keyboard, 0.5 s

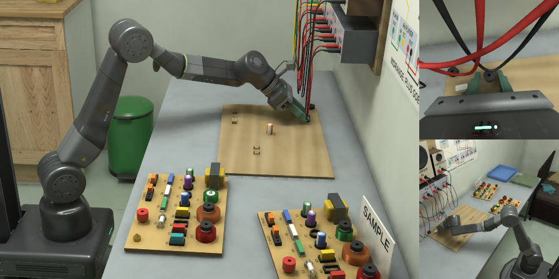R 293 708 1543, 75 66 -9, -11 0 -99, 38. Base. Camera 735, 0 46 89, 100 -1 0

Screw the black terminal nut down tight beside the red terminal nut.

> d1 f1 s1 x19
